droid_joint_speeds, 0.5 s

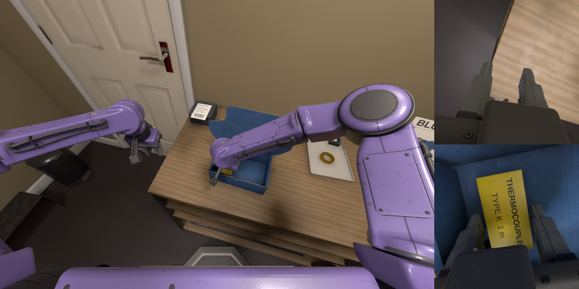R joints 113 11 49 106 -80 -66 133, 478 -45 22, 32 -11 -94, -32 -95 0, 58. L joints 114 61 65 118 -64 -89 78, 479 233 133, 17 -1 -98, -7 -100 0, 34. Torso joints 675. Base. Head 0 52. Camera 125 0 624, 62 0 -79, 0 -100 0

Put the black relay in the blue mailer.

[0.21, 0.09, 0.10, 0.10, 0.25, -0.11, -0.09, 0.39, 0.01, 0.00, 0.00, 0.01, 0.00, -0.01, 0.00, 0.64, -0.002, 0.000, 0.000, 0.000, 0.00, 0.00]
